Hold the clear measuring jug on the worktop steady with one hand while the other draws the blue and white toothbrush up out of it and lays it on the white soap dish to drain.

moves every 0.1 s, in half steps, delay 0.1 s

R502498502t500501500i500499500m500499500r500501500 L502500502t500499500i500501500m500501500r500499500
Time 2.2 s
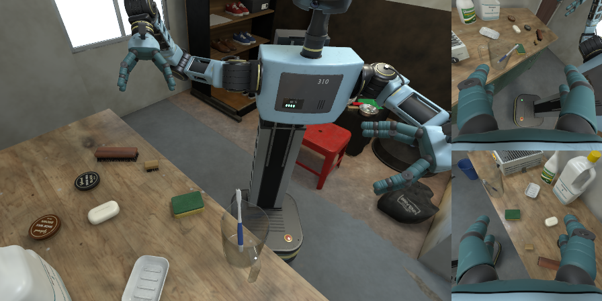C542 R447579404514568428404490472112t519434631i519566631m481566631r481434631e457602487 L578584342415548523504462592111t519566631i519434631m481434631r481566631e659601382

R504500499501500496500t500512500i500488500m500488500r500512500 L500500502t500488500i500512500m500512500r500488500
R509502495503502490500 L496500501500498498500t500488500i500512500m500512500r500488500
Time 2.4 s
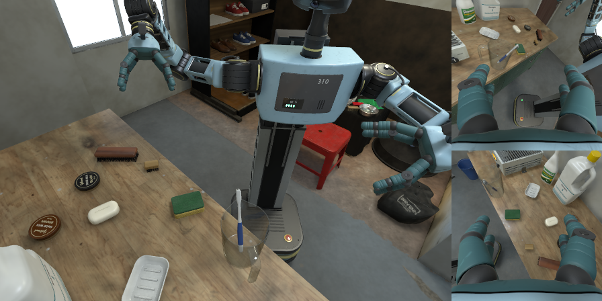C542 R447579404514568428404490472112t519435631i519565631m481565631r481435631e457602488 L578584342415548523504462592111t519565631i519435631m481435631r481565631e659601382

R516506486504504481500t500511499i500489499m500489499r500511499 L490502497499496496500t500489500i500511500m500511500r500489500
R521510479506506473500t500511499i500490499m500490499r500510499 L485504496499494494500t500489500i500511500m500511500r500489500
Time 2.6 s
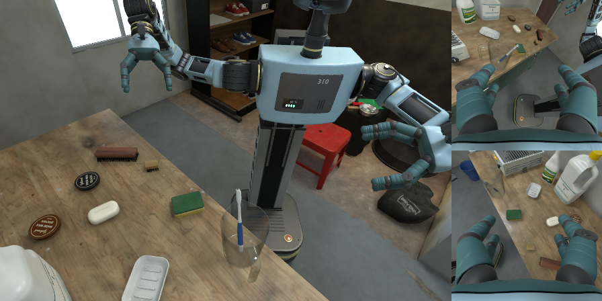C542 R448579403515568428404493473094t519445631i519556632m481556632r481444632e457602487 L578584342415548523503462592094t519555631i519444631m481444631r481556631e659601382

R527514472509506464500t500512500i500489500m500489500r500511500 L481506494499492492500t500489500i500511500m500511500r500489500
R532518467512508458500t500513500i500488500m500488500r500512500 L477508493499490490500t500489500i500511500m500511500r500489500
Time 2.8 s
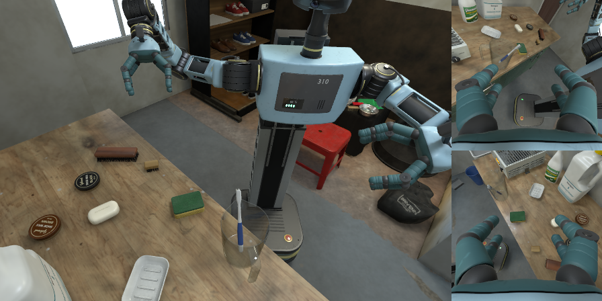C542 R450580401520568429403501475082t519452631i519550631m481550631r481450631e457601487 L576584342416550521501462593082t519549631i519450631m481450631r481550631e658601382

R536518465514508456500t500513500i500488500m500488500r500512500 L471510492498488488500t500489500i500511500m500511500r500489500
R536520465516510455500t500512500i500488500m500488500r500512500 L466514490498486488500t500489500i500511500m500511500r500489500
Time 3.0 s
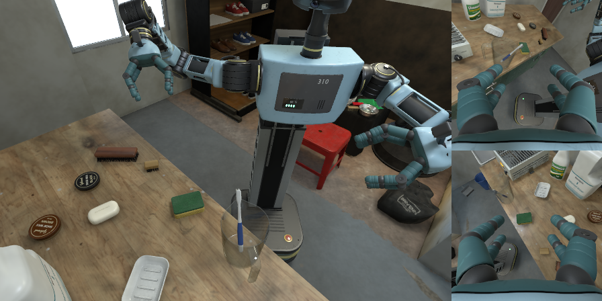C542 R452582398527567431404514477067t519460631i519543631m481543631r481457631e456600486 L574585341417552519497462593069t519542631i519456631m481456631r481544631e658600381

R535520463518510455500t500512500i500488500m500488500r500512500 L464516489498484486500t500489500i500511500m500511500r500489500
R536520465518510455500t500512500i500488500m500488500r500512500 L462518487500484486500t500488500i500512500m500512500r500488500
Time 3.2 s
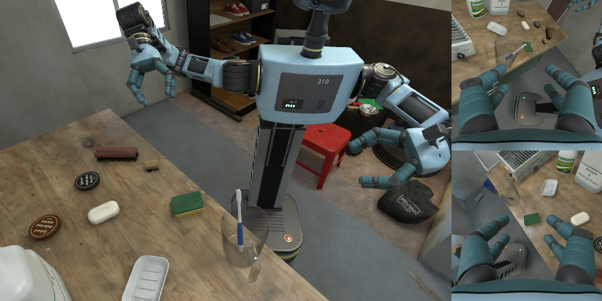C542 R455584395533567434406528481052t519468631i519536631m481536631r481464631e455599485 L571587340418555515492463593056t519535631i519463632m481463632r481537632e656599381

R538520465520508455500t500505500i500488500m500488500r500512500 L458518486500482486500t500488500i500512500m500512500r500488500
R538520465520508455500t500505500i500495500m500495500r500505500 L458520486498482486500t500494500i500512500m500512500r500488500
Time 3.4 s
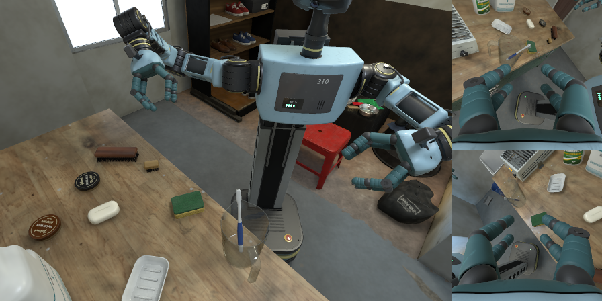C542 R458585392540566436410541485038t519475631i519529631m481529631r481471631e454597484 L568588338420559512487463592042t519527632i519469632m481469632r481531632e655598380

R538520465524508456500i500495500m500495500r500505500 L458520488498482484500t500496499i500506499m500506499r500494499
R538520465525508458500t500504499i500495499m500495499r500505499 L458522488498482484500t500497499i500503499m500503499r500497499
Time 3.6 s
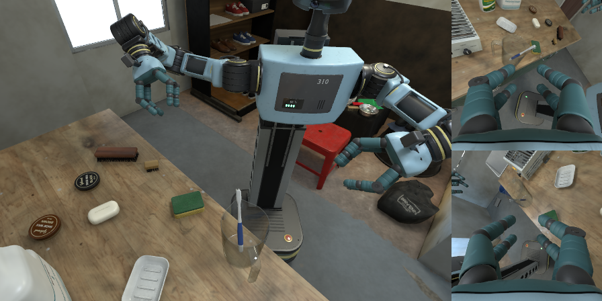C542 R461587389547564439416553490033t519477631i519525631m481525631r481475631e453596483 L564590337422562508480464591030t519523631i519476632m481476632r481524632e653597379

R538520465527506458500t500509497i500486496m500486496r500514496 L460522487498480484500t500494499i500507498m500507498r500493498
R538522465527506458500t500503500i500495499m500495499r500505499 L460524487496480486500t500500501i500501500m500501500r500499500
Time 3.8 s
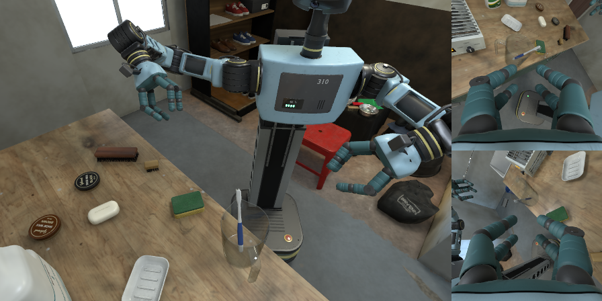C542 R464589386554562443423564496027t519479630i519522631m481522631r481478631e452595481 L560592335425566503474466590027t519521631i519477631m481477631r481522631e651595378

R538522465529506460500t500497501i500502501m500502501r500498501 L460524487496480486500t500497500i500506499m500506499r500494499
R538524467531506461500 L460524487496480486500t500502501i500499501m500499501r500501501
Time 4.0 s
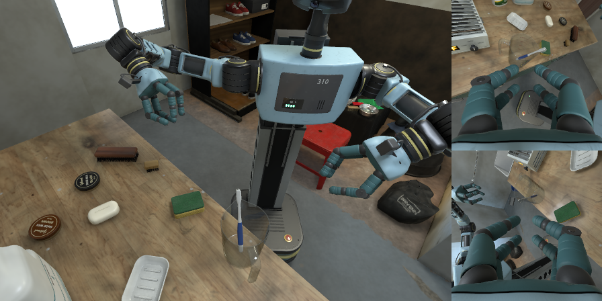C542 R468591382561559447431573503018t519482630i519517629m481517629r481483629e450593479 L557594334428569499467468589023t519520631i519480630m481480630r481520630e649594377

R538522467531506463500e483494462 L460524487498480486500t500501500
R540522466533504463500 L460526487496480486500t500502500
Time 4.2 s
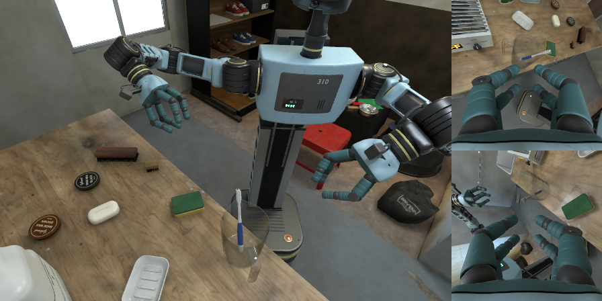C542 R471593379566557451440579511026t519478631i519521631m481521631r481479631e449592476 L553597333431572494461470587022t519520631i519481631m481481631r481519631e646593377

R540522466533504463500 L460528487496480486500
R540524466536502465500 L460528487496480488500
